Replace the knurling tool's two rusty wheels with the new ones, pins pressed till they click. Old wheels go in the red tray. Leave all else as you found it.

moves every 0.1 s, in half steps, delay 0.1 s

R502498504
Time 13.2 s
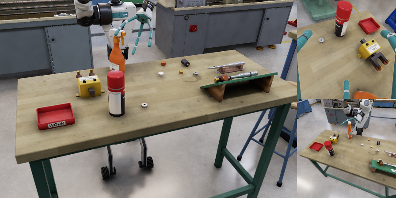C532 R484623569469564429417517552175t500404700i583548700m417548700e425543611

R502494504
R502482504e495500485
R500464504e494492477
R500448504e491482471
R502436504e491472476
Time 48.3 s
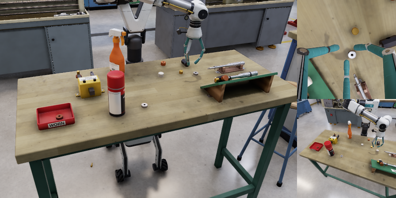C532 R567662604499600500553500585041t500473700i523513699m477514699e484563586

R539562517497520499500
R518548510499518498500
R504528505499514498500
R499514503
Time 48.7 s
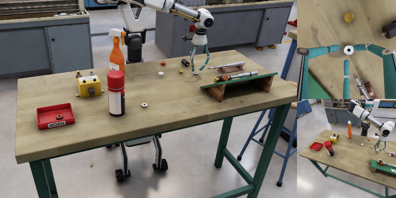C532 R572672606500600499562501578041t500473700i523513699m477514699e490569588

hold
R501500502500500500500
R501498502
hold
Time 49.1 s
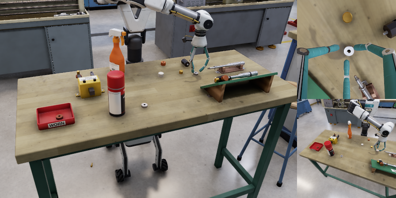C532 R572673606500600499563501578041t500473700i523513699m477514699e490569588

hold
R504504509
R508510512
R508518512502500499500
R506522508
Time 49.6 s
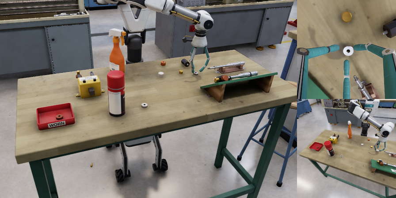C532 R573674607500600499563501578041t500473700i523513699m477514699e491571589

R503524505
R500522504
R499516503
hold
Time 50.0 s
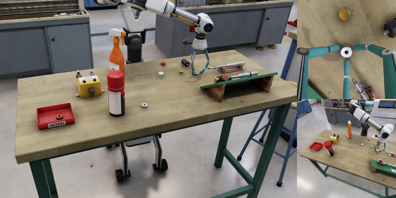C532 R573678608500600500563500578041t500473700i523513699m477514699e492573589

R501502502
hold
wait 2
Rt500506500i496498500m504497500
R501500502
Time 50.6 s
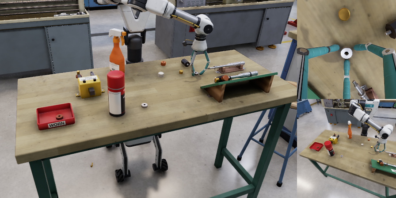C532 R573678607500600500563500578040t500473700i523513699m477514699e492573589

Rt500506500
Rt500506500i497498500m504498500
Ri497498500m504498500
R500498504t500506499i497498500m504498500
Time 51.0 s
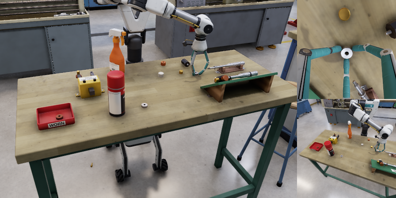C532 R573678607500600500563500578028t500481700i519511699m482510699e492573589

R498484505t500503499m503498499
R492466502t500506497i492495497m508495497
R466448493t500510497i486492495m513492495
R437438483t500510497i485491495m514492495
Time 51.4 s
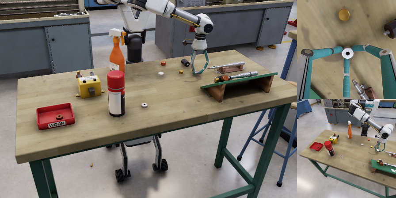C532 R573677608500600500563500578026t500483699i519511700m483510699e491572589

R409438469i486492495m514493495e414440460
R392442457
R384450448i486492495
R382454444
